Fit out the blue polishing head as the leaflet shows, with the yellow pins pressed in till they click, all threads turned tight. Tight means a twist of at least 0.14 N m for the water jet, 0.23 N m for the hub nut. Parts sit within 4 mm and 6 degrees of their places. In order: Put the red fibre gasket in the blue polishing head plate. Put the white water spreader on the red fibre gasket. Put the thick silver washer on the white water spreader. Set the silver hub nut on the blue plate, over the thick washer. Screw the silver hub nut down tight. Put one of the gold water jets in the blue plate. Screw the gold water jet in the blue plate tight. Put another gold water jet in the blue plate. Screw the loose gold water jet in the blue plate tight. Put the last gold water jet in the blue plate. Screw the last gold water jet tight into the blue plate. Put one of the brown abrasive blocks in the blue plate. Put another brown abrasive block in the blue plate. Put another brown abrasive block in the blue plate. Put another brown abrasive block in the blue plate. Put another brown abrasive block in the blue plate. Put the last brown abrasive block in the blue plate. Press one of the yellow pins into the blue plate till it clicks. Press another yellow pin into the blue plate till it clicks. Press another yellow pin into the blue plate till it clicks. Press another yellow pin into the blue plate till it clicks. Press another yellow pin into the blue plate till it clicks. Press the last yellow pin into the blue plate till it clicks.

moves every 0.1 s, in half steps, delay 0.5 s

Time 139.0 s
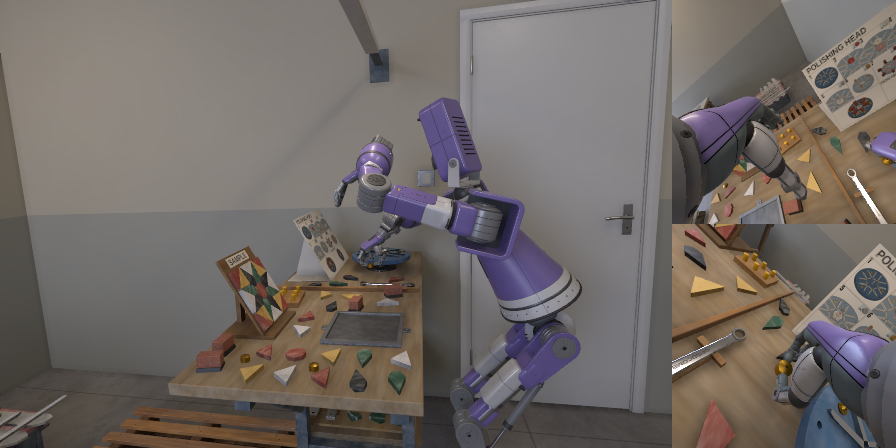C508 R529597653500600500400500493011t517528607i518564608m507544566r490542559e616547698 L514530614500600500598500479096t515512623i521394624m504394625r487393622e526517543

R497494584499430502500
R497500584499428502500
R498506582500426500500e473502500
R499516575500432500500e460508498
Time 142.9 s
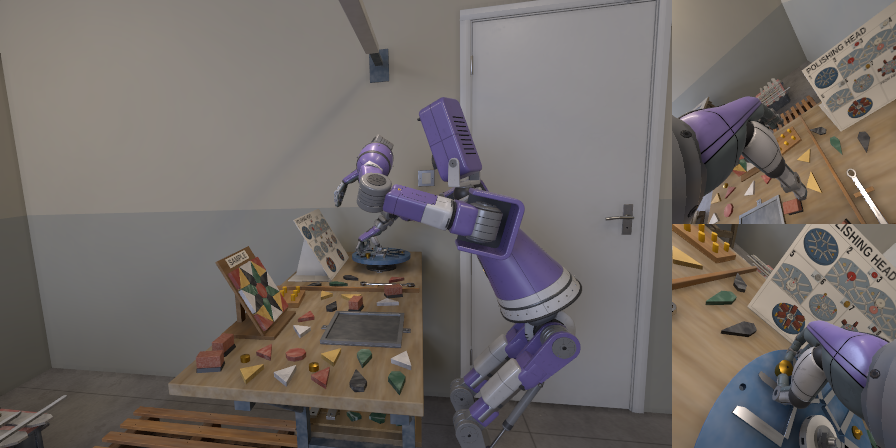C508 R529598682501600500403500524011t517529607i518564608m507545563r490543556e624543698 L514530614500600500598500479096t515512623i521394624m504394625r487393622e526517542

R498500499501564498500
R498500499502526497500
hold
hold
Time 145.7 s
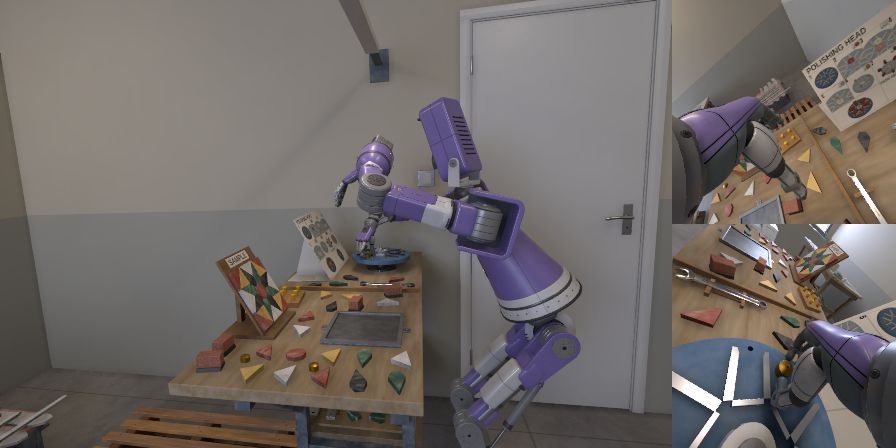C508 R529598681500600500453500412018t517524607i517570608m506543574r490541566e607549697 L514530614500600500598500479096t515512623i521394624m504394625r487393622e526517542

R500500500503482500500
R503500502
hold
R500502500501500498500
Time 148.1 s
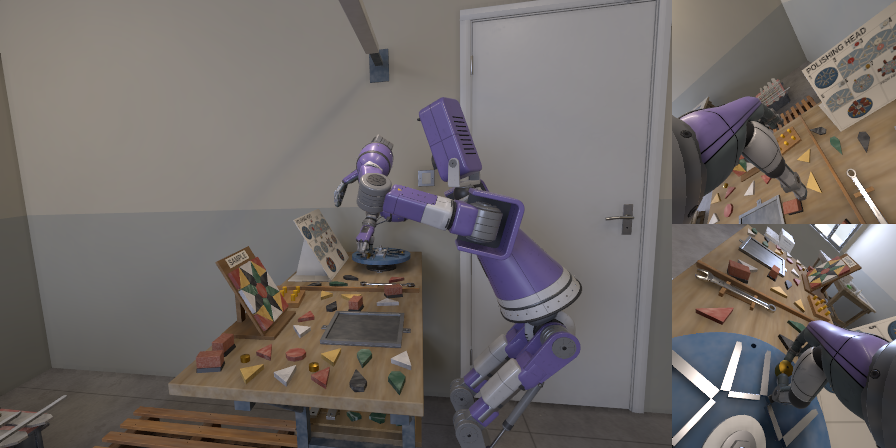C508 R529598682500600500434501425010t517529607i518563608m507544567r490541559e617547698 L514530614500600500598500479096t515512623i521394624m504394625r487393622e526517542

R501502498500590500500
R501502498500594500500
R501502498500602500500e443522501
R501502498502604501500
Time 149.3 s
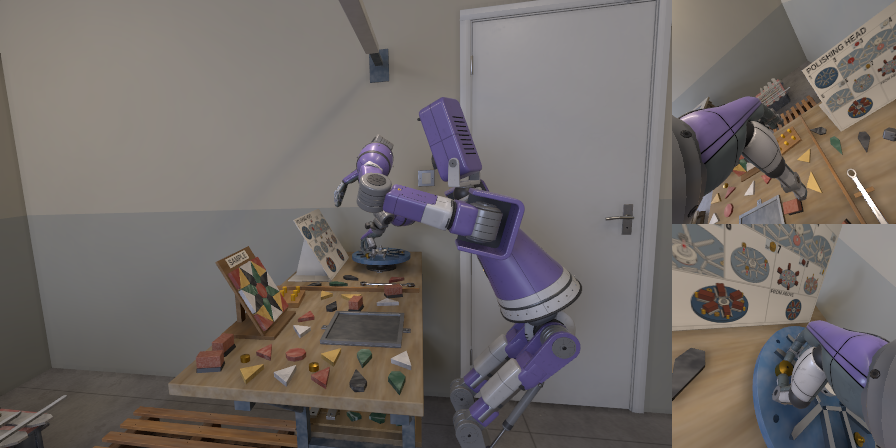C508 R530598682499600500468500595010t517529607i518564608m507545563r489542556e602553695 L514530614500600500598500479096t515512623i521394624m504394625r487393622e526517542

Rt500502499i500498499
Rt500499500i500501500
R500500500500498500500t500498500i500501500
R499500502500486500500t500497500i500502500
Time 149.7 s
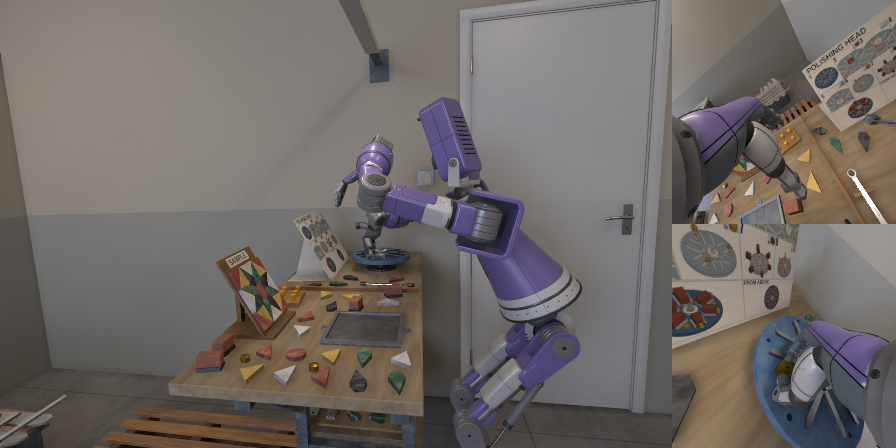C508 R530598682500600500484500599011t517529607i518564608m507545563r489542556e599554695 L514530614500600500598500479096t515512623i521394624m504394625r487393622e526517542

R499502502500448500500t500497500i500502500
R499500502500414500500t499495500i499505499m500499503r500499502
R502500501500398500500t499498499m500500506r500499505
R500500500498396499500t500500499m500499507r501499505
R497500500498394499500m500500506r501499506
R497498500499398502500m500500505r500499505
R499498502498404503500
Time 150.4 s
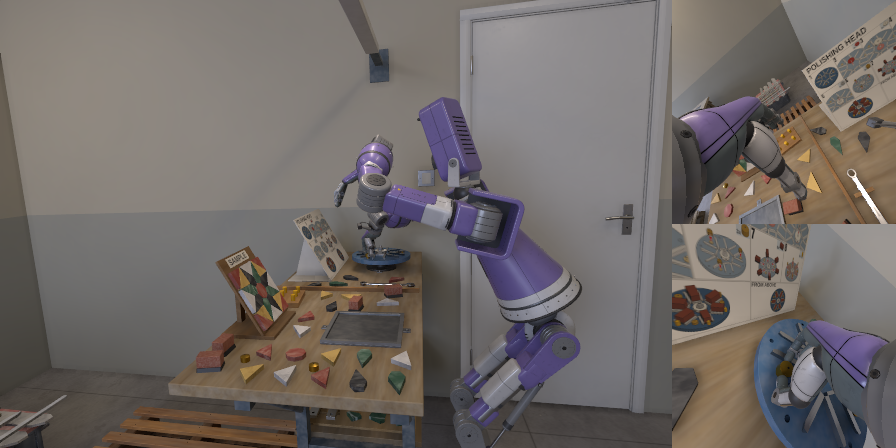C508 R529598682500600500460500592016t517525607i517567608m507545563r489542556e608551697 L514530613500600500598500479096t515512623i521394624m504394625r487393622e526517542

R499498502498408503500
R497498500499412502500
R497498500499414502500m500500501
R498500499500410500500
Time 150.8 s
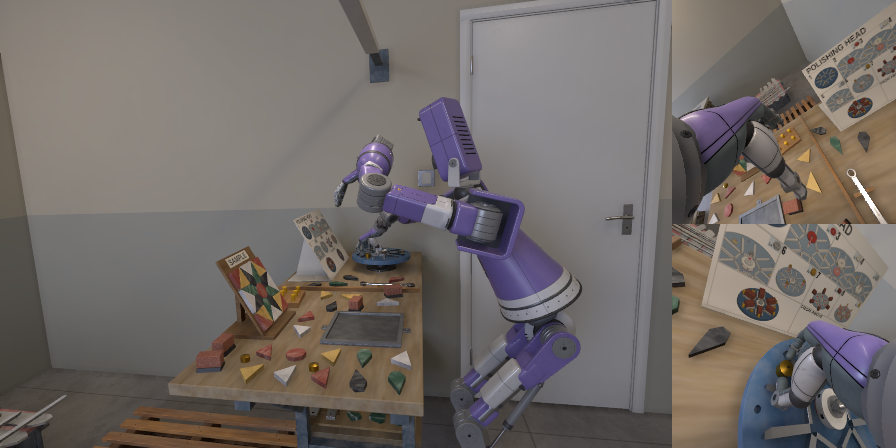C508 R529598682502600501409501540018t517524606i517570608m507544571r490541563e623544698 L514530614500600500598500479096t515512623i521394624m504394625r487393622e526517542

R498500499500404500500e443518501
R497500498499398502500
R497498498499394502500
R501502496500396500500
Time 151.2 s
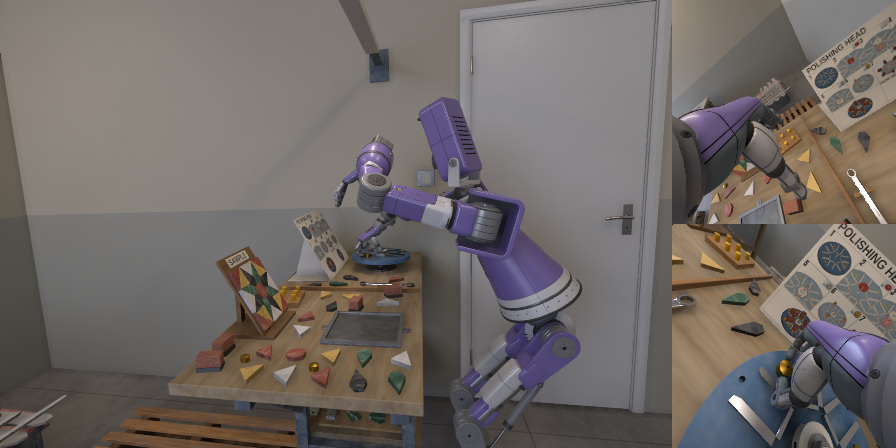C508 R529598682501600500403501476018t517524606i517570608m507544574r490540566e624543698 L514530614500600500598500479096t515512623i521394624m504394625r487393622e526517542

R501500496500396500500
R500500497501394498500e398512472
R501500498503394500500
R501500498503414500500
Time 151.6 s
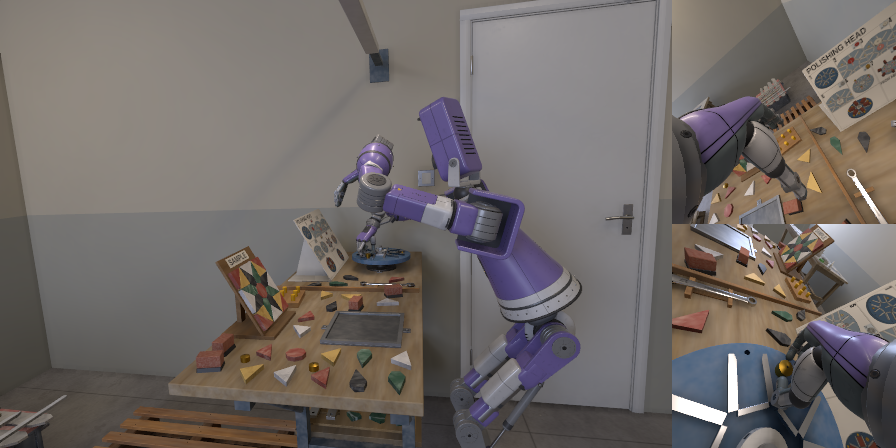C508 R529598682500600500441500419018t517524606i517570608m507544574r490540566e611548698 L514530614500600500598500479096t515512623i521394624m504394625r487393622e526517542

R501502498501456498500
R502500501501486498500
R500500503503498500500
hold
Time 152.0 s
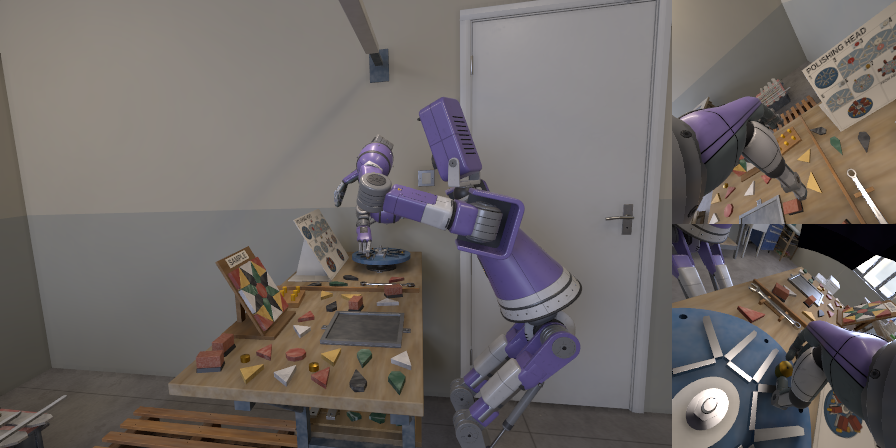C508 R529598681499600499513499401018t517524606i517570608m507544574r490540566e591551692 L514530614500600500598500479096t515512623i521394624m504394625r487393622e526517542

hold
Rt501505500i501495500
R500500500500502500500
Ri501495500
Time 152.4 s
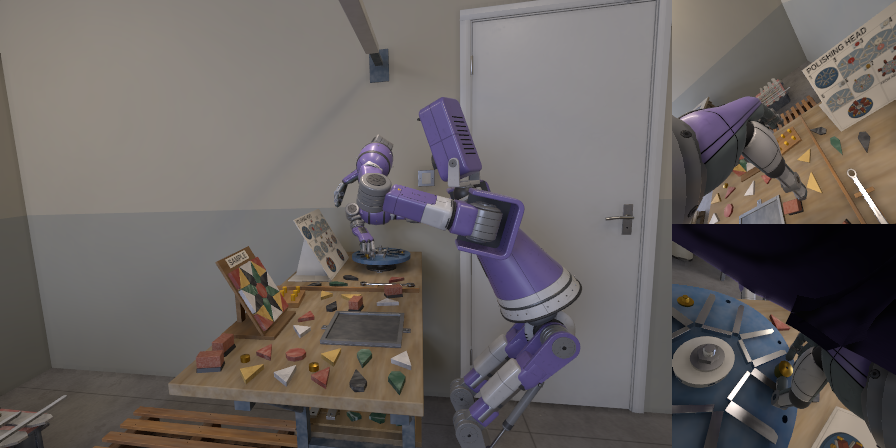C508 R529598681500600499541499409018t517524606i517570608m507544574r490540566e586552690 L514530614500600500598500479096t515512623i521394624m504394625r487393622e526517542

R500500500500502500500t499497500i500495500
R500500500500502500500i500495500
R502500501500510500500t500500499i500498499
R500502503500544500500t501506498i501495497m500500497r500500498
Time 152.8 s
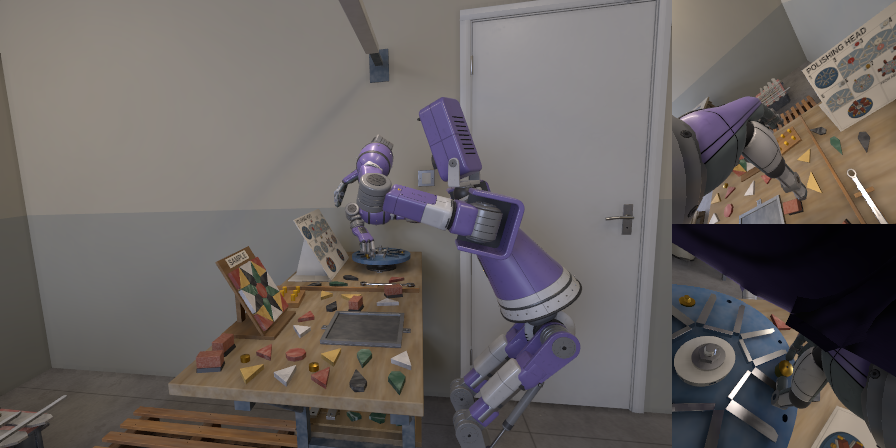C508 R529598681500600500541500409014t517526606i517568608m507544574r490540566e586552690 L514530614500600500598500479096t515512623i521394624m504394625r487393622e526517542

R499502502500580500500t501511497i502491495r500500497
R500500503500600500500t501510497i502490495m500500497e590488532
R500500503500606500500t501511497i502488495m500500497r500500497
R500500503499604502500m500500497r500500497
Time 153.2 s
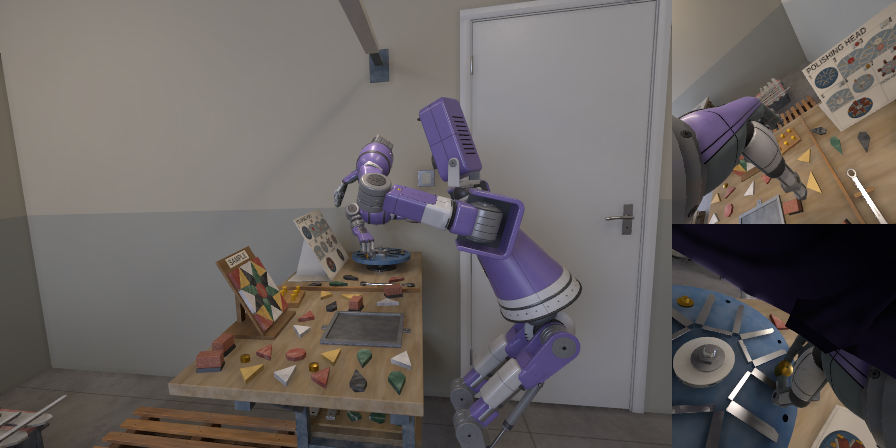C508 R529598681500600500539500408014t517525606i518563608m507544574r490540566e587552690 L514530613500600500598500479096t515512623i521394624m504394625r487393622e526517542

R500500503499604502500m500500497
R502500501499604502500m500500497r500501497
R502500501499606502500
R502500501499600502500m500500497r500501497
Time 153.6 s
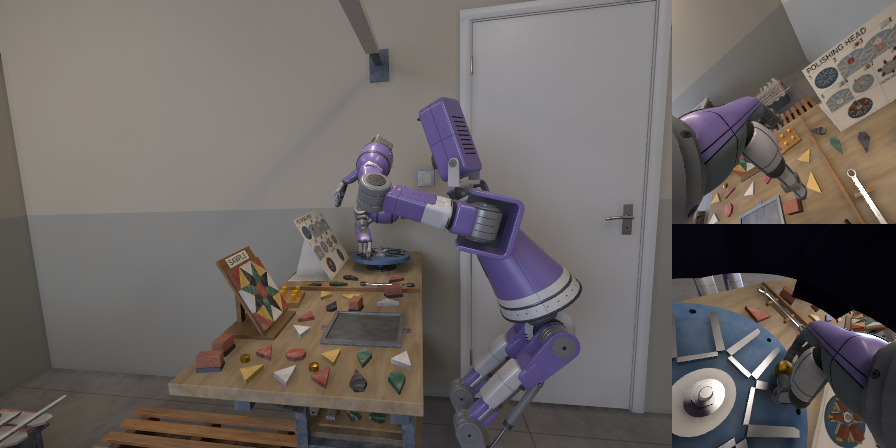C508 R529598681500600501484501401010t517529606i518563607m507544571r490540563e603550696 L514530614500600500598500479096t515512623i521394624m504394625r487393622e526517542

R503500500499590502500
R501502498499588502500t501510495m500500497r500501498
R501502498500586500500
R501502498500588500500
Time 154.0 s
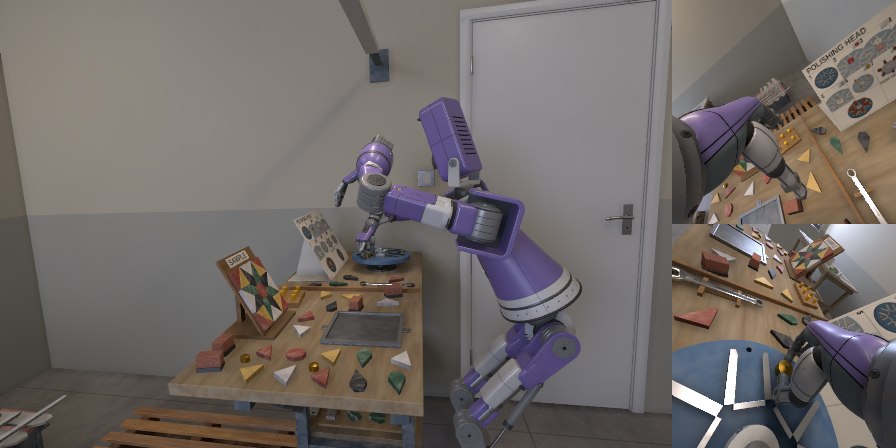C508 R529598682500600501421501439010t517529606i518564608m507544567r490541559e621544698 L514530614500600500598500479096t515512623i521394624m504394625r487393622e526517542

R501502498500596500500
R501502498498602499500e443526501
R501500498500604500500
R500500497500606500500
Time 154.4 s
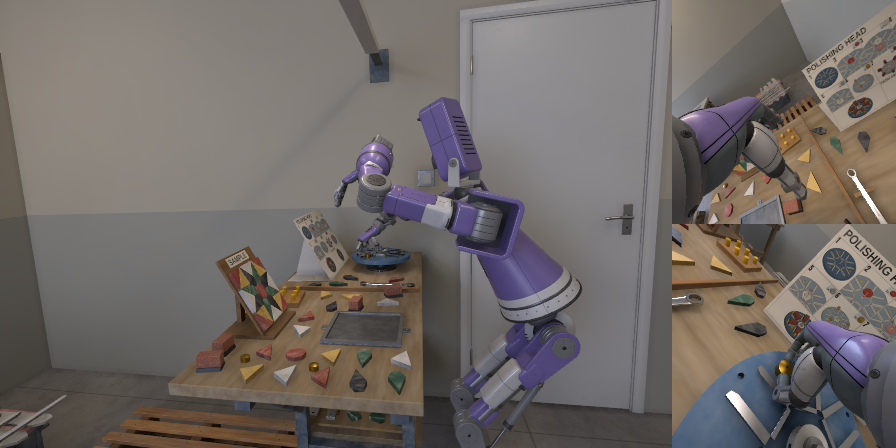C508 R529598682500600500400500500010t517529606i518564608m507544564r490542556e626542698 L514530614500600500598500479096t515512623i521394624m504394625r487393622e526517542

R500500497501604498500e398534485
R500500497501592498500
R498500499501556498500
hold
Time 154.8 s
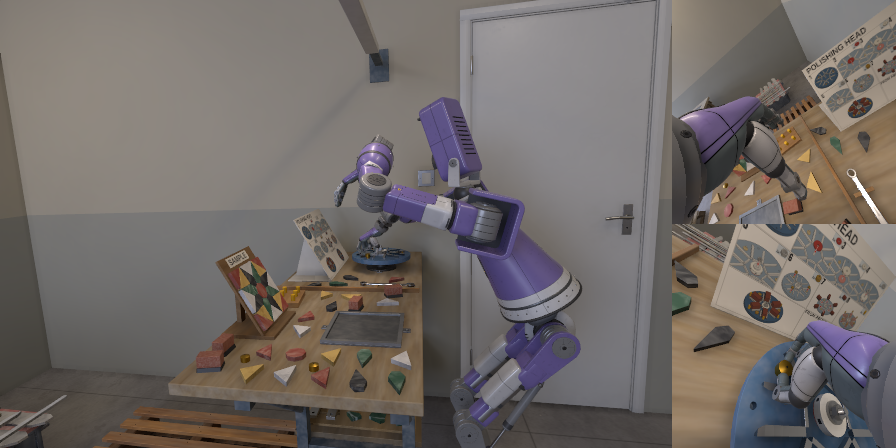C508 R530598682500600500423500564009t517529606i518564608m507544563r490542556e616547698 L514530614500600500598500479096t515512623i521394624m504394625r487393622e526517542

hold
R500500500500500497500
hold
hold
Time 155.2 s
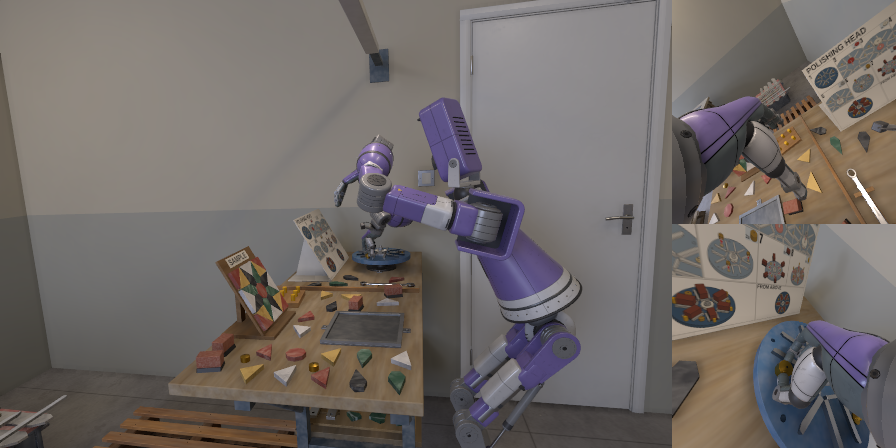C508 R530598682499600500475500597009t517529606i518564608m507544563r490542556e602552696 L514530614500600500598500479096t515512623i521394624m504394625r487393622e526517543

Rt501506497i502491496m500501500r500501500
R497500500498498499500t500502499i500498499m500501500r500501500
Rt500499500i500501500m500499500r500499500
R499500502500492500500t500498500i500501500m500499500r500499500
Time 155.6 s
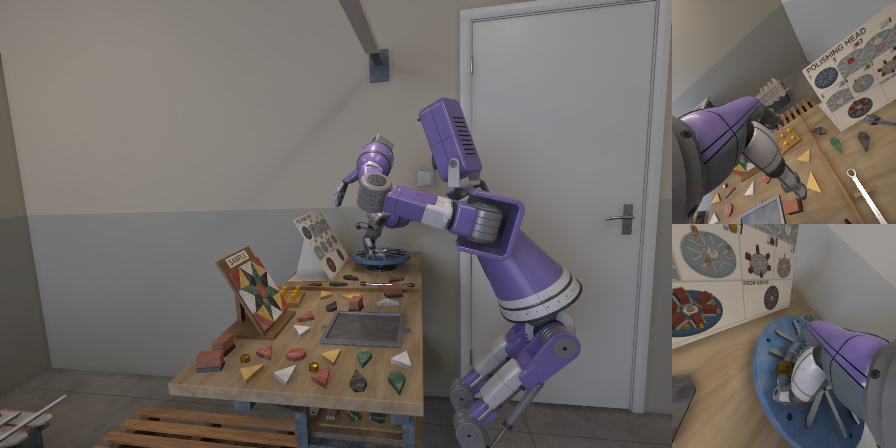C508 R530598682499600501484499599009t517529606i518564608m507544563r490542556e599553695 L514530614500600500598500479096t515512623i521394624m504394625r487393622e526517543

R499502502500456500500t500498500i500502500
R499502502498416499500t500497500i500502500
R500500503498396499500t500495501i499505499m500500503r500499502
R502500501500394500500t500495500m500500506r500499505
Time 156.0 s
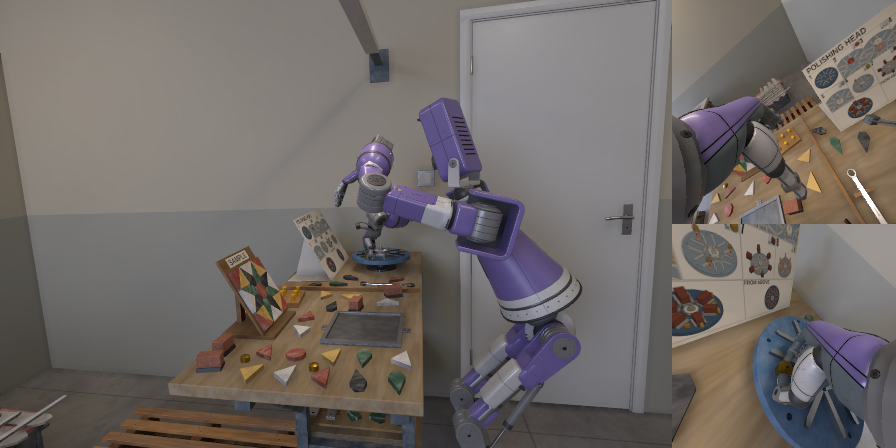C508 R530598681500600500483500599011t517529607i517565609m507544563r490543556e599553695 L514530613500600500598500479096t515512623i521394624m504394625r487393622e526517543

R500500500500392500500t500498499m500499507r501498506
R498500499499394502500t500501499m500500506r500499506
R497498500499400502500m500500505r500500505
R499498502499408502500i500499500
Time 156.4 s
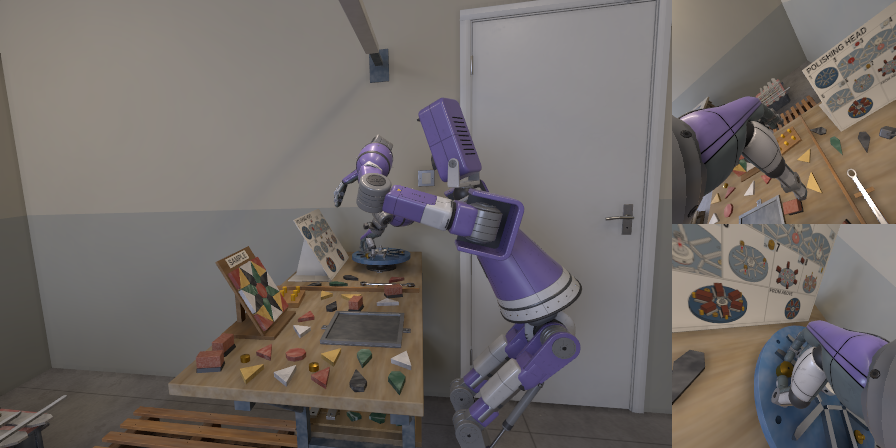C508 R529598682500600500439500579016t517525607i517568608m507544564r490542556e612549698 L514530614500600500598500479096t515512623i521394624m504394625r487393622e526517543

R499498502499412502500r500500502
R497498500499414502500
R496500499499412502500
R498502499500406500500e450516501
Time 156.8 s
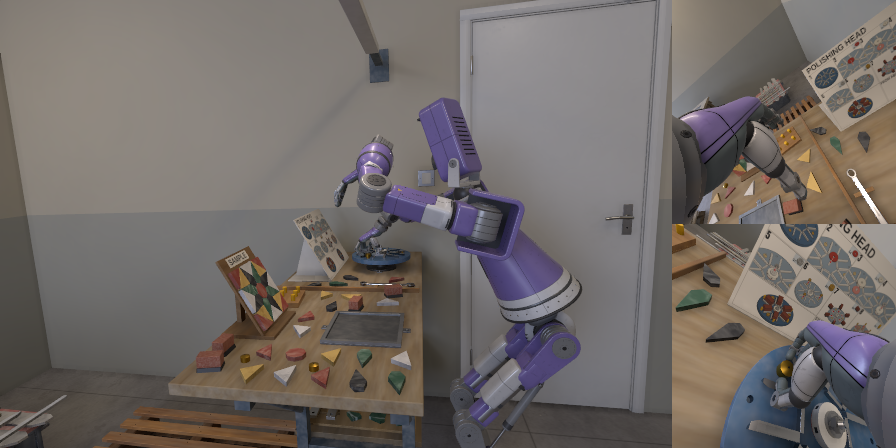C508 R529598682501600500401501516019t517523606i517571608m507543572r490540564e625543698 L514530614500600500598500479096t515512623i521394624m504394625r487393622e526517542

R498500499500398500500
R498498496500392500500
R499502494500392500500
R500500497500392500500
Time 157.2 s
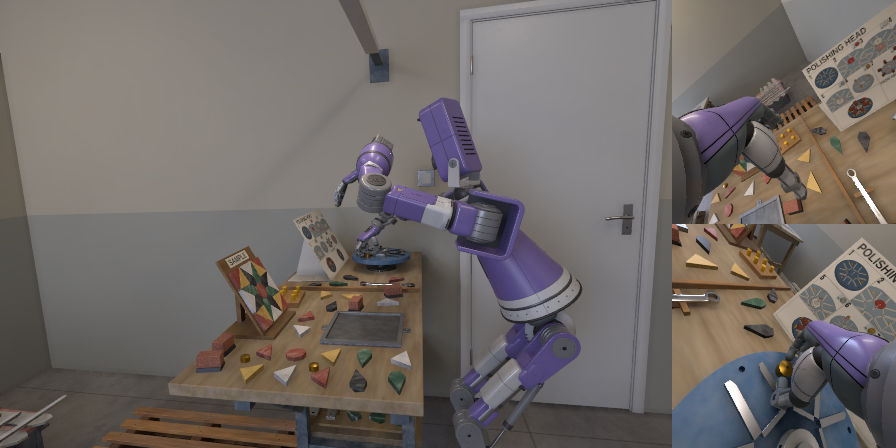C508 R529598682500600500411500455018t517524606i517570608m507543574r490540566e623544698 L514530614500600500598500479096t515512623i521394624m504394625r487393622e526517543

R501500498500392500500
R502500497501392498500e401506467
R501500498503398500500
R500500500504436498500
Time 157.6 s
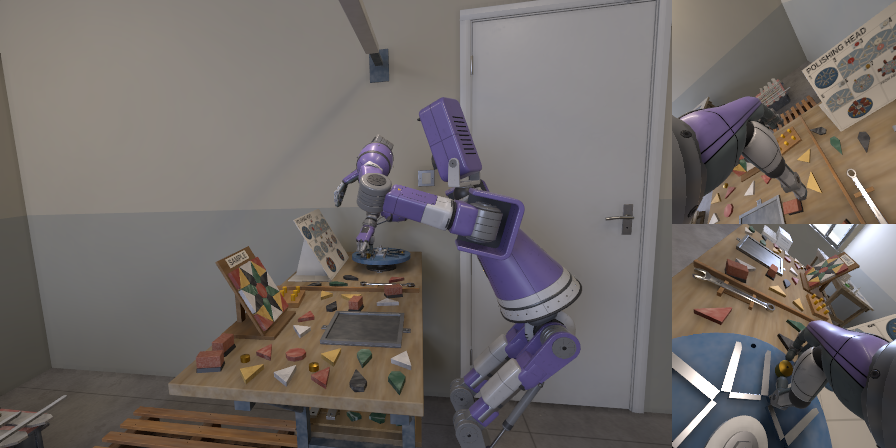C508 R529598681500600500465500406018t517524606i517570608m507543574r490540566e606549697 L514530614500600500598500479096t515512623i521394624m504394625r487393622e526517542

R502502501502474497500
hold
hold
hold
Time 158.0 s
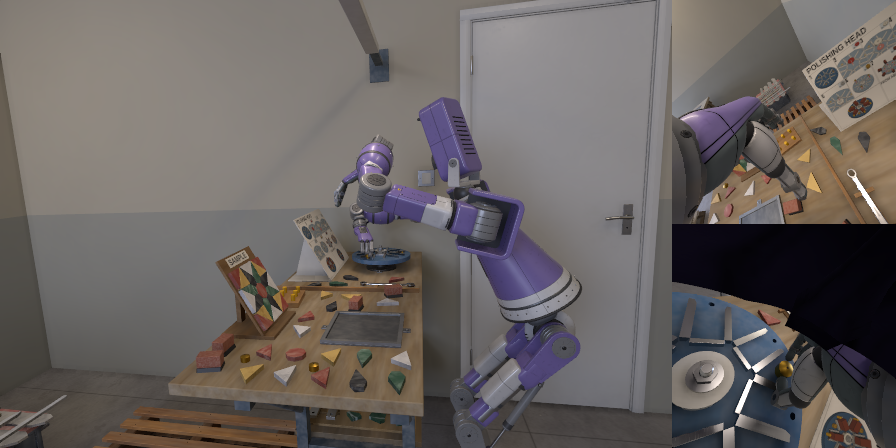C508 R529598681499600499539499408018t517524606i517570608m507543574r490540566e587551691 L514530614500600500598500479096t515512623i521394624m504394625r487393622e526517542

hold
Rt501504500i501495500
R500500500502502501500
Rt501504500i501495500
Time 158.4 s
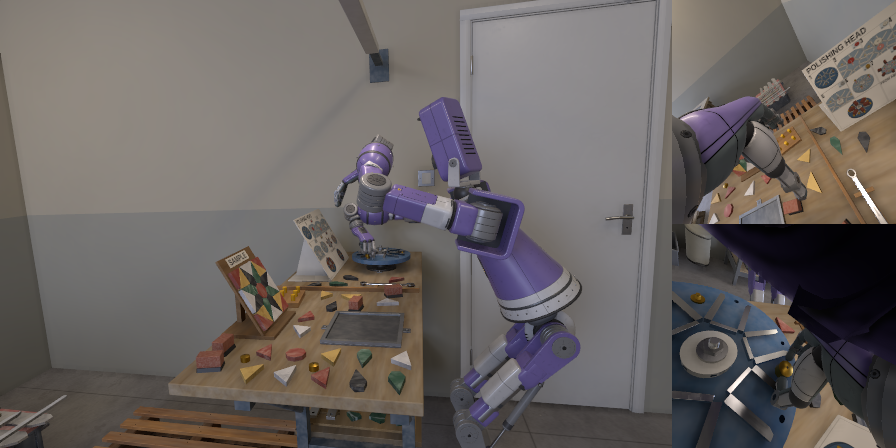C508 R529598681500600499549499413018t517524606i517570608m507543574r490540566e584552689 L514530614500600500598500479096t515512623i521394624m504394625r487393622e526517542

R500500500500502500500i500495500
Rt500499500i500498499
R500500500500510500500t500504498i501495497m500500498r500500498
R500502500500544500500t500509496i502491495m500500497r500500497
R499500502500582500500t501510496i502490495m500500497r500500497
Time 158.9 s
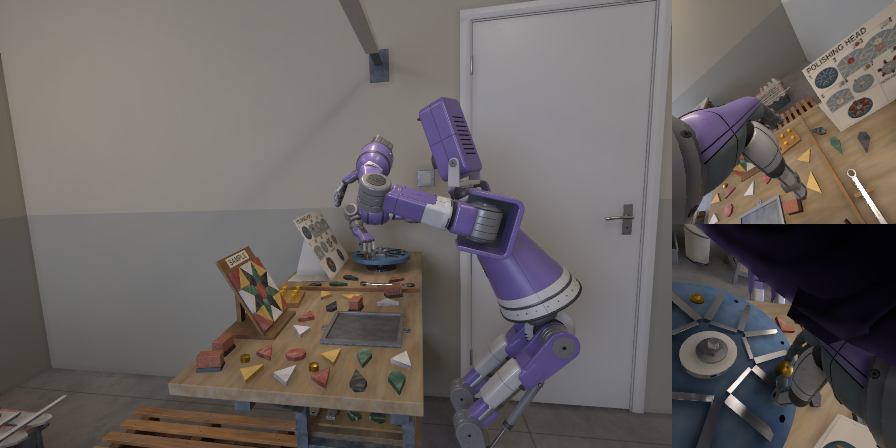C508 R529598681500600500548500412012t518527606i518565608m507543574r490540566e584552689 L514530614500600500598500479096t515512623i521394624m504394625r487393622e526517542

R500500503500602500500t501511496i502489495m500500497r500500497e589490533
R500500503499606502500m500500497r500500497
R500500503499608502500m500500497r500500497
R500500503499608502500i501488495m500500497r500501497
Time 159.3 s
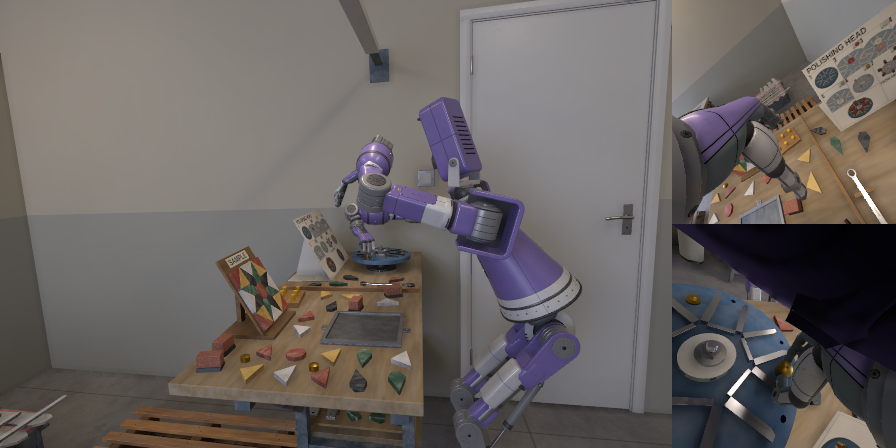C508 R529598681500600500536500407010t517528606i518563607m507543572r490540564e587552691 L514530613500600500598500479096t515512623i521394624m504394625r487393622e526517542

R502500501499608502500
R502500501499606502500m500500497r500501497
R500500500499598502500
R500500500499590502500
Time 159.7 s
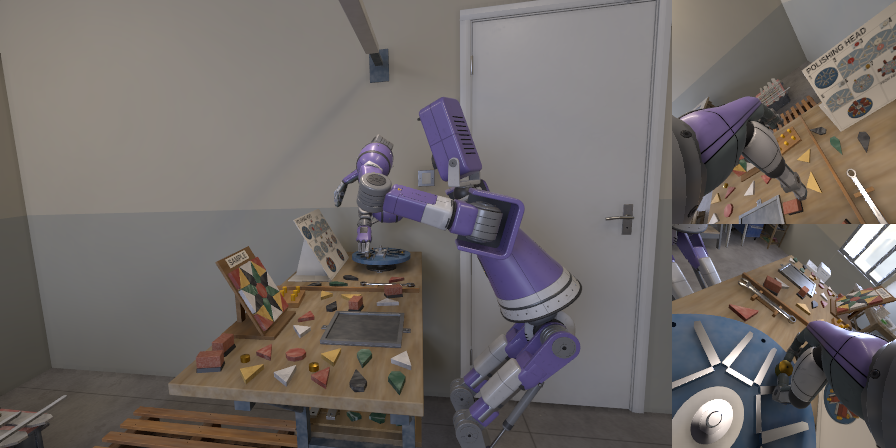C508 R529598681500600501463501407009t517529606i519563607m507543568r490540560e606549697 L514530614500600500598500479096t515512623i521394624m504394625r487393622e526517542

R501500498500586500500m500501499r500501499
R501500498498586499500
R501500498500586500500
R501500498500594500500
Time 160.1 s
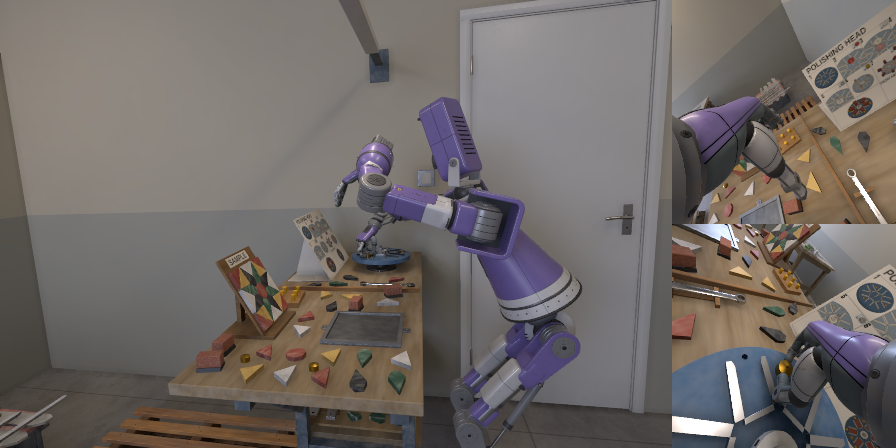C508 R529598682500600501410501457009t517529606i518563608m507543564r490541557e623544698 L514530614500600500598500479096t515512623i521394624m504394625r487393622e526517542

R500500500500604500500
R500500500500608500500e425530499
R500500500502608501500
R500500500501610498500
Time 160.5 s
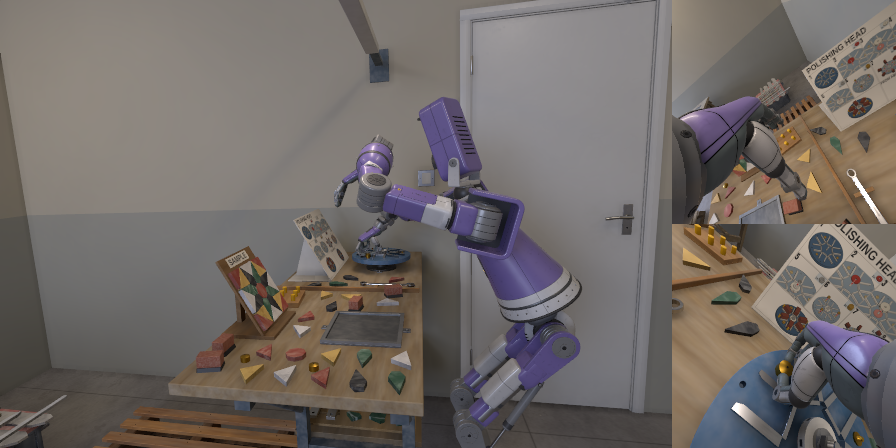C508 R529598682501600500401501517010t517529606i518563608m507544563r490542556e625542698 L514530614500600500598500479096t515512623i521394624m504394625r487393622e526517542

R501500498501602498500
R500500500502568497500
R500500500
hold
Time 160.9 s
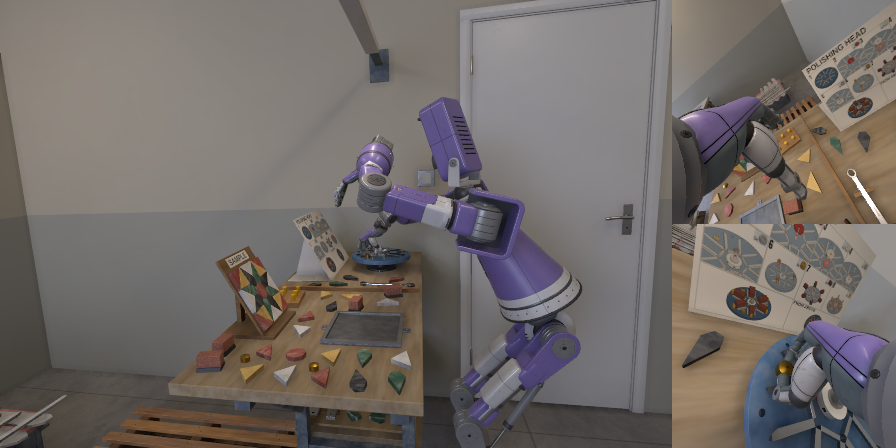C508 R530598682499600499439500579010t517529607i518563608m507544563r490542556e612548698 L514530614500600500598500479096t515512623i521394624m504394625r487393622e526517542

hold
Rt502508496i502491496m500501499r500501500
Rt501503499i501497499m500500499r500501500
R500500500500498500500t500499500i500501500m500499500r500499500
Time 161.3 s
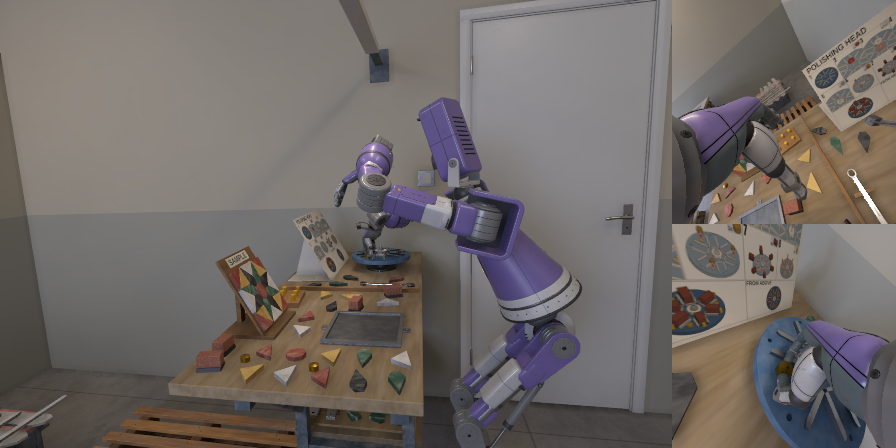C508 R530598681499600500483500599010t517529607i518563608m507544563r490542556e599554695 L514530613500600500598500479096t515512623i521394624m504394625r487393622e526517543

R499500502500492500500t499498500m500499501r500499500
R499502502500458500500t499498500i499501500
R499502502498420499500t500498500i500502500e577466520
R500500503498400499500t500495500i500506500m500500502r500500502
R500498500500396500500i499506499m500500506r500499505
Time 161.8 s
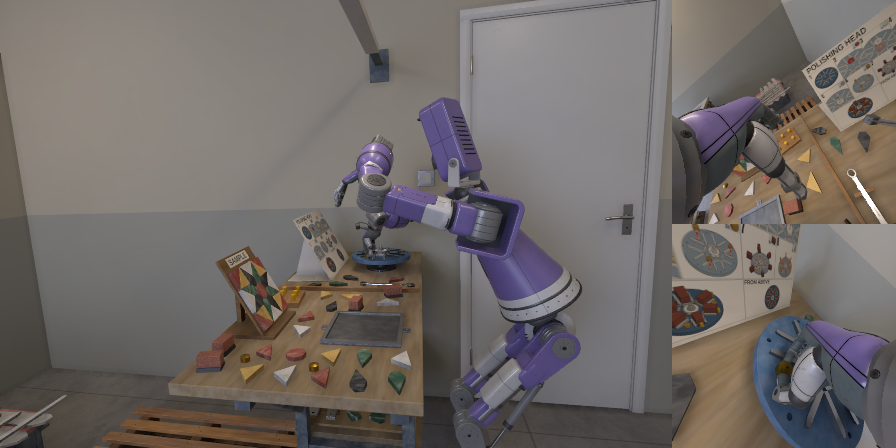C508 R530598681500600500483500599010t517529607i518564608m507545563r490543556e599554695 L514530614500600500598500479096t515512623i521394624m504394625r487393622e526517542

R500500500499396502500t500498499i499503499m500500506r500498506
R500500500499396502500t500501500m500500506r500498506
R499498502499402502500t500501500i500499500m500500505r500499505
R497498500499406502500
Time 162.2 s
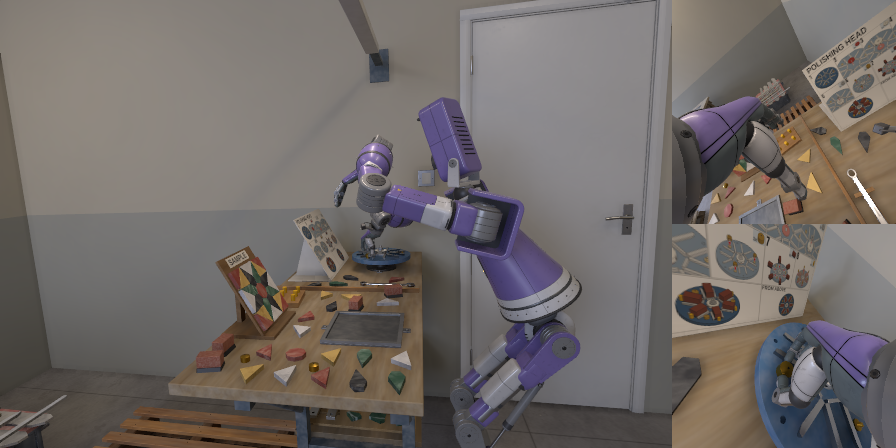C508 R529598682501600500447500585014t517526607i517566608m507544564r490542556e611548698 L514530614500600500598500479096t515512623i521394624m504394625r487393622e526517542

R497498500499410502500
R497500500499414502500
R497500500499410502500r500500501
R498500499500406500500
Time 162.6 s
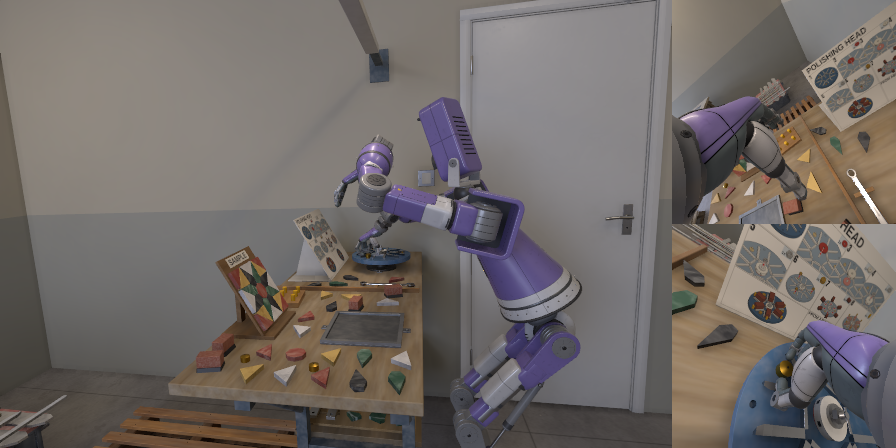C508 R529598682501600501404501527019t517523607i517571607m507544571r490540563e625543698 L514530614500600500598500479096t515512623i521394624m504394625r487393622e526517542

R498498496500398500500e432522499
R498498496500396500500
R500498497500394500500
R500502497500394500500
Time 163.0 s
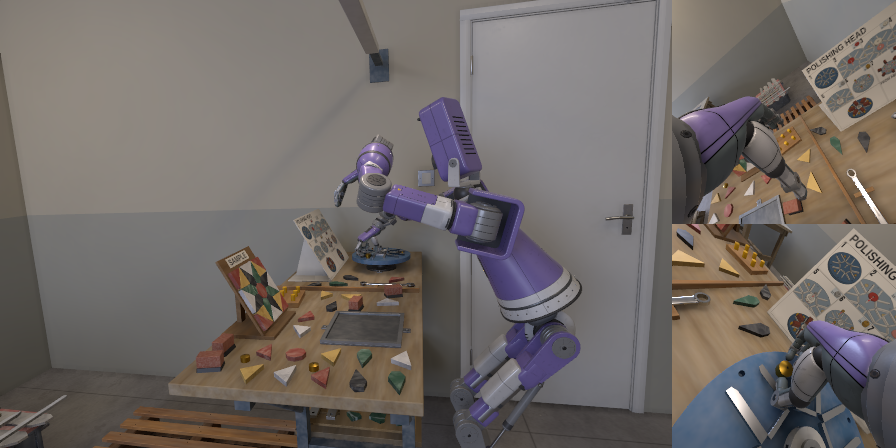C508 R529598682500600500406500465018t517523607i517570607m507544574r490540565e623544698 L514530614500600500598500479096t515512623i521394624m504394625r487393622e526517542

R500502497500394500500
R501500498501394498500
R501500498501406498500e417500468
R501500498503446500500
